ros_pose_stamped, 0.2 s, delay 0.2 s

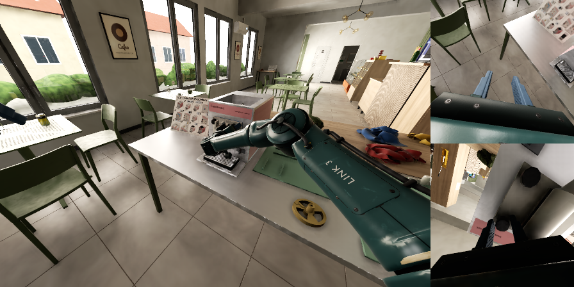R 723 -246 246, 69 -72 1, 55 52 -65, 34. L 511 380 412, 64 0 -77, 0 -100 0, 43. Base. Camera 118 -19 526, 85 -18 -50, -20 -98 0
right_pose: {position: {x: 0.7227, y: -0.2461, z: 0.2461}, orientation: {x: 0.033, y: 0.703, z: -0.489, w: 0.515}}
right_gripper: {position: 0.0336}
left_pose: {position: {x: 0.5105, y: 0.3803, z: 0.4125}, orientation: {x: -0.940, y: 0.002, z: -0.340, w: 0.001}}
left_gripper: {position: 0.0429}
base: {forward: 0.0000, left: 0.0000, turn_left: 0.000}

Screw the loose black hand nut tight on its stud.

right_pose: {position: {x: 0.7227, y: -0.2455, z: 0.2455}, orientation: {x: -0.077, y: 0.700, z: -0.562, w: 0.434}}
right_gripper: {position: 0.0000}
left_pose: {position: {x: 0.5105, y: 0.3804, z: 0.4124}, orientation: {x: -0.940, y: 0.002, z: -0.340, w: 0.001}}
base: {forward: 0.0002, left: -0.0001, turn_left: 0.000}
